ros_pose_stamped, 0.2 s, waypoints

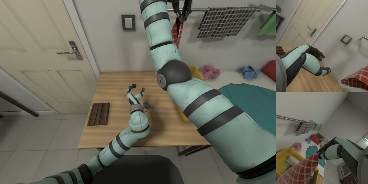R 579 -169 486, 21 -34 -92, 7 -93 36, 0, tips 13 39 104, 18 44 106, 3 37 105. L 466 -4 216, 88 -47 -6, -47 -88 0, 35, tips 12 -16 104, 18 -63 105, 3 -63 105. Base. Head 0 46. Camera 115 0 608, 63 0 -77, 0 -100 0
right_pose: {position: {x: 0.5785, y: -0.1686, z: 0.4861}, orientation: {x: 0.977, y: 0.052, z: 0.095, w: 0.181}}
right_gripper: {position: 0.0000}
right_thumb: {thumb_x: 0.0126, thumb_y: 0.0393, thumb_z: 0.1041}
right_index: {index_x: 0.0182, index_y: 0.0438, index_z: 0.1060}
right_middle: {middle_x: 0.0033, middle_y: 0.0375, middle_z: 0.1050}
left_pose: {position: {x: 0.4660, y: -0.0039, z: 0.2162}, orientation: {x: 0.706, y: -0.177, z: 0.666, w: 0.166}}
left_gripper: {position: 0.0346}
left_thumb: {thumb_x: 0.0123, thumb_y: -0.0159, thumb_z: 0.1043}
left_index: {index_x: 0.0179, index_y: -0.0631, index_z: 0.1050}
left_middle: {middle_x: 0.0035, middle_y: -0.0630, middle_z: 0.1053}
base: {forward: 0.0000, left: 0.0000, turn_left: 0.000}
head: {pan: -0.001, tilt: 0.799}

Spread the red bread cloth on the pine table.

right_pose: {position: {x: 0.5807, y: -0.1689, z: 0.4861}, orientation: {x: 0.978, y: 0.052, z: 0.095, w: 0.180}}
right_thumb: {thumb_x: 0.0173, thumb_y: 0.0713, thumb_z: 0.0846}
right_index: {index_x: 0.0152, index_y: 0.0181, index_z: 0.0918}
right_middle: {middle_x: 0.0047, middle_y: 0.0263, middle_z: 0.0971}
left_pose: {position: {x: 0.4665, y: -0.0037, z: 0.2161}, orientation: {x: 0.709, y: -0.176, z: 0.662, w: 0.167}}
left_gripper: {position: 0.0347}
left_thumb: {thumb_x: 0.0125, thumb_y: -0.0160, thumb_z: 0.1043}
left_index: {index_x: 0.0178, index_y: -0.0627, index_z: 0.1049}
left_middle: {middle_x: 0.0035, middle_y: -0.0631, middle_z: 0.1052}
